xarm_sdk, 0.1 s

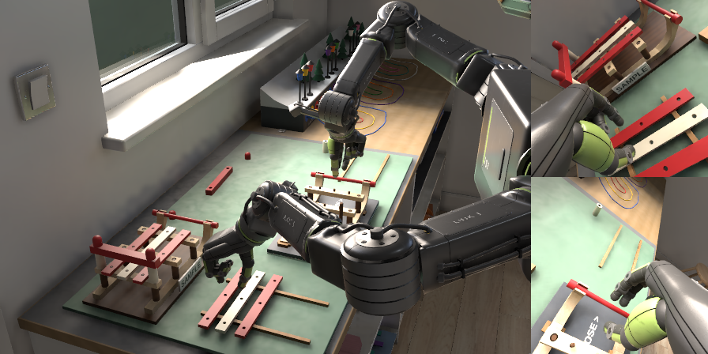R 375 -319 116, 4 -1 -100, -29 -96 0, 28, tips 15 25 125, 23 68 126, 6 68 125, -10 40 62, -21 40 56. L 567 96 77, -1 0 -100, -96 29 1, 17, tips 15 -25 124, 15 -69 125, 6 -44 74, -10 -40 66, -21 -39 59. Base. Camera 367 988 763, 13 -88 -46, -99 -13 -2
right.set_servo_cartesian([375.2, -318.5, 116.2, 179.9, -2.4, -16.8])
right.set_gripper_position(246)
right.move_thumb(15.0, 25.3, 124.6)
right.move_index(23.4, 68.4, 125.8)
right.move_middle(6.4, 67.9, 125.0)
right.move_ring(-9.6, 40.1, 61.7)
right.move_little(-21.4, 39.5, 55.7)
left.set_servo_cartesian([566.6, 95.6, 76.8, 179.4, -0.1, -106.8])
left.set_gripper_position(148)
left.move_thumb(14.9, -24.6, 124.1)
left.move_index(15.3, -68.9, 125.2)
left.move_middle(6.3, -43.8, 73.7)
left.move_ring(-9.7, -40.1, 66.2)
left.move_little(-21.4, -38.9, 59.3)
base.move(0.0, 0.0, 0.0)

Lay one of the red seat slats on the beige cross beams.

right.set_servo_cartesian([383.2, -373.0, 107.8, 179.7, -2.0, -16.3])
right.set_gripper_position(253)
right.move_thumb(15.2, 24.7, 124.6)
right.move_index(23.4, 68.7, 125.8)
right.move_middle(6.4, 68.3, 124.9)
right.move_ring(-9.7, 40.1, 63.7)
right.move_little(-20.5, 38.9, 58.3)
left.set_servo_cartesian([589.6, 91.0, 55.7, 180.0, 0.0, -105.8])
left.set_gripper_position(152)
left.move_thumb(15.0, -24.6, 124.1)
left.move_index(15.2, -68.5, 125.2)
left.move_middle(6.3, -43.9, 74.0)
left.move_ring(-9.7, -40.1, 66.4)
left.move_little(-21.2, -38.9, 59.0)
base.move(0.0, -0.1, 0.0)
